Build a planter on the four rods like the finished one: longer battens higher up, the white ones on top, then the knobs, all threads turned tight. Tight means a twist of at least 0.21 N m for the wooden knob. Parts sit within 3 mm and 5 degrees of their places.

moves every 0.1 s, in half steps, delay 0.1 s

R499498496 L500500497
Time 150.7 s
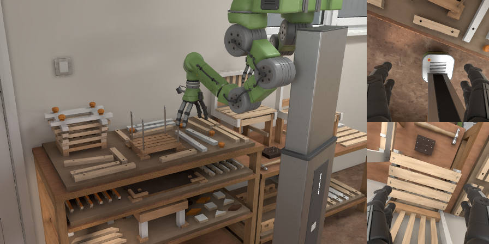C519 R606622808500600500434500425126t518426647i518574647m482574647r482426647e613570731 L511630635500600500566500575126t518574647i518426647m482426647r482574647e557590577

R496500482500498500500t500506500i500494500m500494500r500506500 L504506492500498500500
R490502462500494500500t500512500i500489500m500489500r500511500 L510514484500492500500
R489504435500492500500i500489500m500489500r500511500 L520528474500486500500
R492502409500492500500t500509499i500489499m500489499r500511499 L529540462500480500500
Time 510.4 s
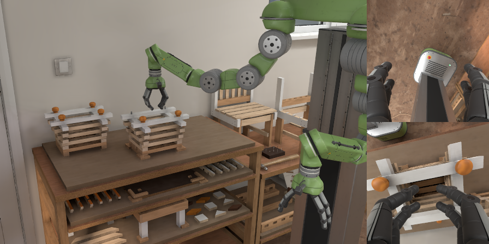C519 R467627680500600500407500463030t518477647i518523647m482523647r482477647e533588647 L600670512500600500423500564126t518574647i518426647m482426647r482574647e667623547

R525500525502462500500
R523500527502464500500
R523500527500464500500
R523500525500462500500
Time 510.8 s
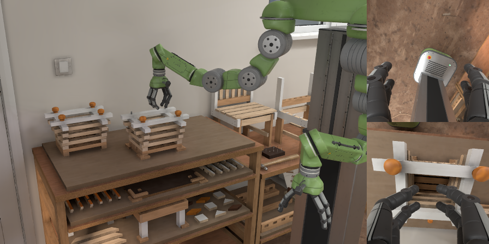C519 R472628686500600500421500438030t518477647i518523647m482523647r482477647e536588649 L600670512500600500423500564126t518574647i518426647m482426647r482574647e667623547

R525500525500462500500
R525500525500464500500
R523500525500464500500
R523500525500462500500
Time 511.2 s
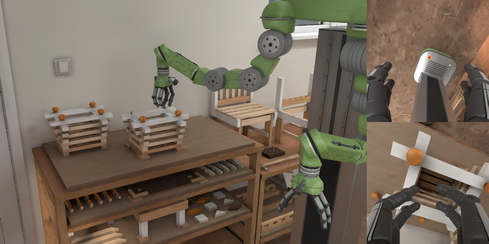C519 R476628692500600500442500419030t518477647i518523647m482523647r482477647e539587652 L600670512500600500423500564126t518574647i518426647m482426647r482574647e666623547

R523500527500462500500
R523500527500464500500
R525500525500464500500
R523500525500462500500
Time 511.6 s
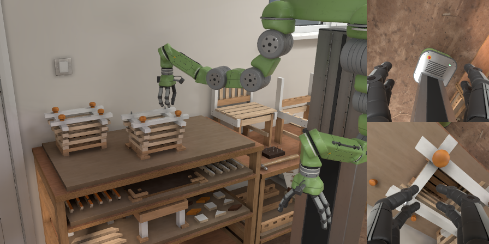C519 R481629698500600499466499406030t518477647i518523647m482523647r482477647e541586654 L600670512500600500423500564126t518574647i518426647m482426647r482574647e666623547

R523500525502462500500
R523500525502462500500
R525502525500464500500
R523500527500464500500
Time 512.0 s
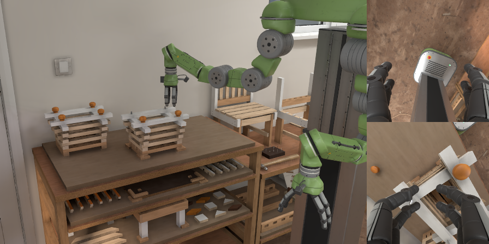C519 R485629703500600500495500400030t518477647i518523647m482523647r482477647e544585656 L600670512500600500423500564126t518574647i518426647m482426647r482574647e666623547

R523500525500462500500
R523500525500462500500
R523502525500464500500
R523500527500464500500
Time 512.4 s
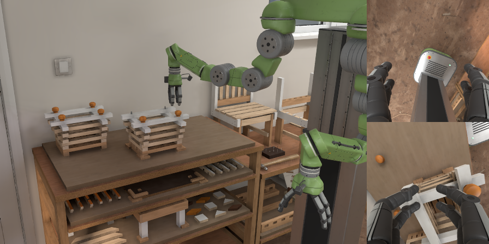C519 R490630709500600499523499403030t518477647i518523647m482523647r482477647e546584659 L600670512500600500423500564126t518574647i518426647m482426647r482574647e666623547

R523500525500462500500
R523500525500462502500
R523500523502464500500
R519500519502472500500
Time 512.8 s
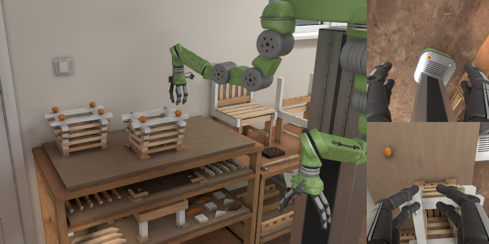C519 R494631714500600499546499411030t518477647i518523647m482523647r482477647e548582662 L600670512500600500423500564126t518574647i518426647m482426647r482574647e666623547

R515500513500480500500
R508498506
R504498502500496500500
hold
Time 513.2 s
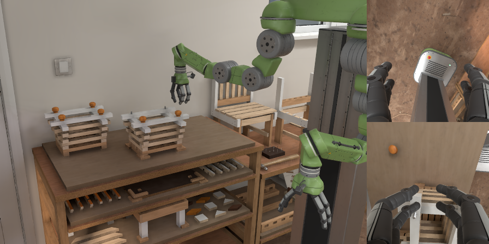C519 R497631718500600500560500420030t518477647i518523647m482523647r482477647e549581663 L600670512500600500423500564126t518574647i518426647m482426647r482574647e666623547

R502498498
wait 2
B502499500
B508494500
B518488500
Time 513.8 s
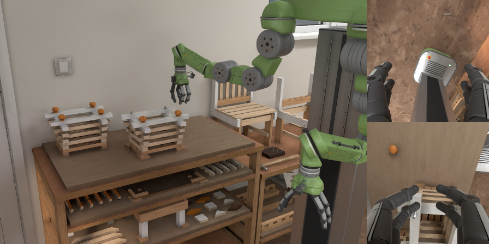C519 R497631718500600500560500420030t518477647i518523647m482523647r482477647e549581663 L600670512500600500423500564126t518574647i518426647m482426647r482574647e666623547

B528482500
B536477499
B543472499
B548469499
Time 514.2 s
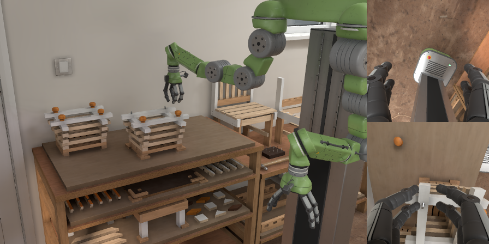C519 R485630719500600500560500420030t518477647i518523647m482523647r482477647e536581664 L588670513500600500423500564126t518574647i518426647m482426647r482574647e653623548

B553466500
B555464500
B556464499
B555464499
